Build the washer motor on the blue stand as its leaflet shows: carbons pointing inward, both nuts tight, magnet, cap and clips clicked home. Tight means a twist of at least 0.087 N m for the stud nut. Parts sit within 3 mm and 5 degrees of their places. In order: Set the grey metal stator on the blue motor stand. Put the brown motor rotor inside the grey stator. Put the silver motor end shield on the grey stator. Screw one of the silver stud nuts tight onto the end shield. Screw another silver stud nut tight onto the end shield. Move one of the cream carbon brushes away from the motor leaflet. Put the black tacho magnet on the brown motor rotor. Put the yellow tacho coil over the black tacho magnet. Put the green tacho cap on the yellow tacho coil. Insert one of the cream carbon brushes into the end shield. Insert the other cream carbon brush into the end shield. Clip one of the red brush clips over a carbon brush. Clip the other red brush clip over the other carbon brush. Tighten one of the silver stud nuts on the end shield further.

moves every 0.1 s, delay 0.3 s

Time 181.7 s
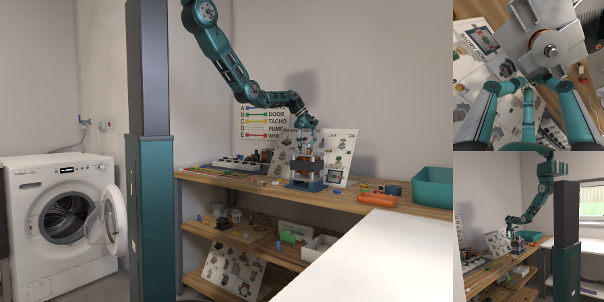C506 R590530586500600500403500524016t500486652i518511655m488507652e520469552

R494500487i501501501
R497501483499500501500
R499502479t500503499
R502502478t500506498
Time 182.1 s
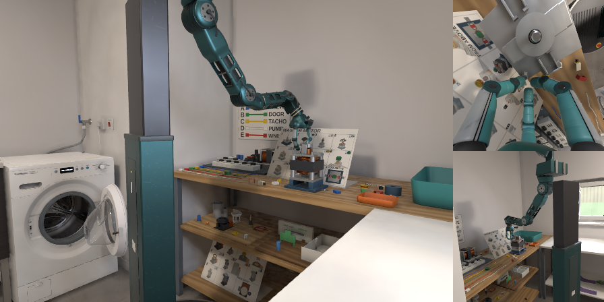C506 R586530588501600501403501523012t500484653i511506651m488507652e516472550

R505500485t500508497
R508499496t500503499
R510501505i502501501
R509501508m504498499
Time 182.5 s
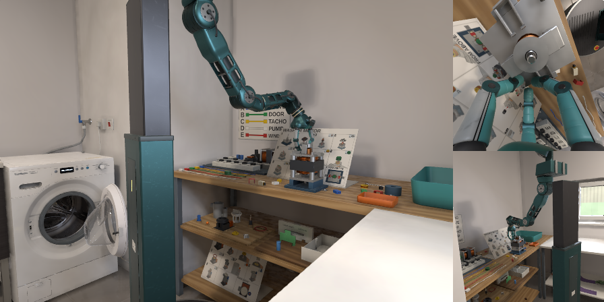C506 R586530582500600500403500523013t500484653i512507652m487507652e515474547

R503500508t500499500m505497498
R498500505m505497498
Rm504498498
hold
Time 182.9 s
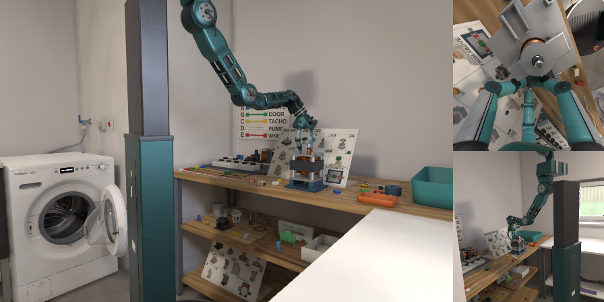C506 R589530583500600500403500523014t500487652i512507653m484509654e518472549

hold
hold
hold
Rt500500501
